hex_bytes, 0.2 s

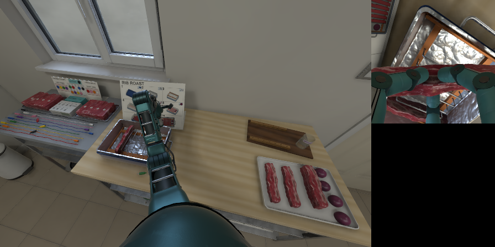R -167 554 498, -4 100 0, -18 -1 -98, 21, tips 0 -16 151, 14 8 150, -21 12 153. Base. Head 0 47. Camera 699, 0 73 68, 100 0 0

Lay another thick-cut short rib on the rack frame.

6288D182C7DC7439E2F5E8008008007FE7E87FA800800800800800800800800
